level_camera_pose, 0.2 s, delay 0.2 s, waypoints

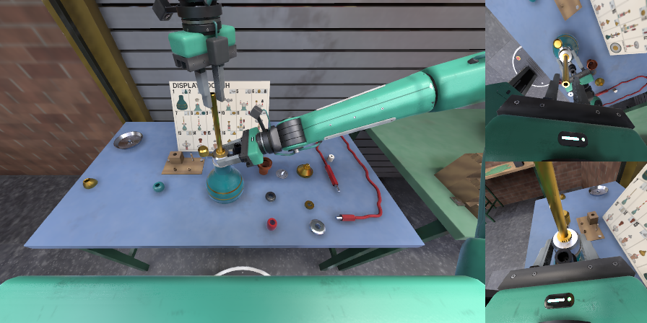R -59 357 347, -90 42 5, 6 0 100, 53. L -65 175 347, 2 100 0, 68 -1 73, 26. Base. Head 0 48. Camera 543, 0 74 67, 100 0 0
R485589337410542505506500600053 L484544337502600500568499573026 B500500500 E500500

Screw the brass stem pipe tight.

R485591337411545505506501600044 L484544337502600499525500597000
